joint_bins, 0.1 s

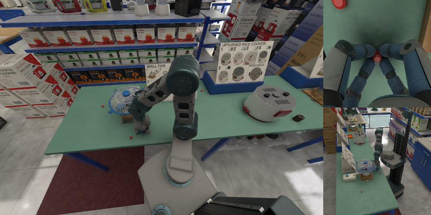R joints 38 -86 4 141 3 34 116, 371 71 880, 5 -2 -100, 34 -94 4, 18, tips 0 -18 158, 20 0 158, 0 20 158, -19 0 157. Torso joints 584. Base. Head -28 51. Camera 7 127 1551, 56 -30 -78, -47 -88 0

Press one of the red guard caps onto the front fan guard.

128 128 128 128 128 128 128 15 128 129 128 127 128 128 128 127 128 129 128 128 128 128 128 128 128 128
